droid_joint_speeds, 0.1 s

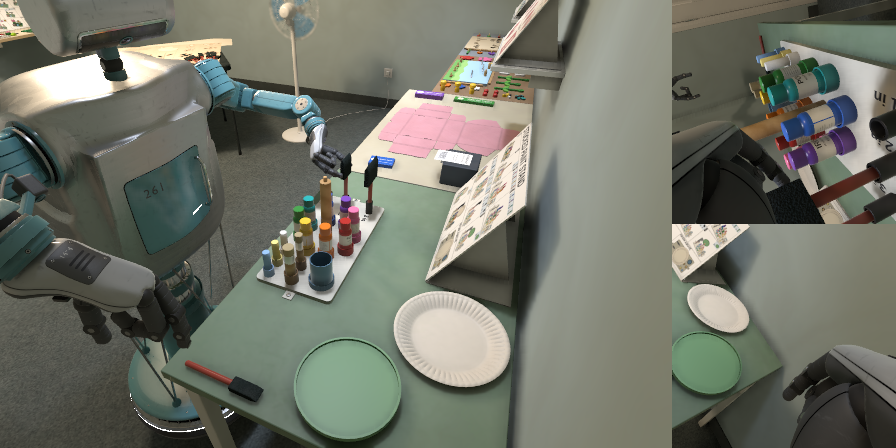R joints 119 77 -85 113 94 -74 16, 488 -333 1073, 0 0 -100, 92 39 0, 52, tips 15 1 125, 15 92 126, 6 43 74. L joints 134 133 -133 131 111 -41 -127, 385 377 900, 87 4 -49, -4 100 1, 32, tips 14 -13 124, 15 -76 126, 6 -45 63. Torso joints 237. Base. Camera 796 -460 1419, -37 71 -61, 89 45 -1

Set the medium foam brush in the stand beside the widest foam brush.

[0.02, -0.02, 0.02, -0.04, 0.05, -0.03, -0.06, 0.61, 0.000, 0.043, 0.002, 0.000, -0.040, 0.001, 0.000, 0.000, 0.000, -0.04, -0.02, 0.00, 0.00, 0.03, 0.04, -0.02, 0.64, 0.002, 0.013, 0.000, 0.004, -0.011, 0.001, 0.000, 0.000, 0.000, 0.005, 0.000, 0.000, 0.00]
